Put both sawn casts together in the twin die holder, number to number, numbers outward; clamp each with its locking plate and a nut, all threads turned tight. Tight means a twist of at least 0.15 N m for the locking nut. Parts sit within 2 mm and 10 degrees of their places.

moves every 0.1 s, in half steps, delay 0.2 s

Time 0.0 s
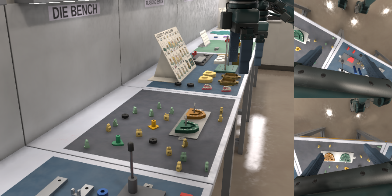C519 R587555503499600500492500400110e646529539 L551541426501600501493501400110e565504355

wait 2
B501497499
B503493497
B505489496
B507487495
B508484494
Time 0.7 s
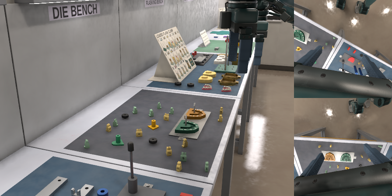C519 R587555504499600500492500400110e646529541 L551541428500600501493501400110e565504357

B509481492
B510477491
B511475490
B513472489
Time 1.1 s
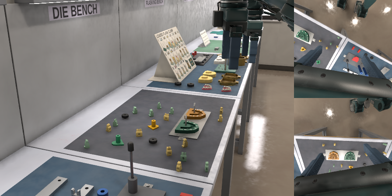C519 R586555514499600500489500401110e646529547 L548541438501600501491501400110e561504365

B514470488
B515468487
B516466487
B517464486
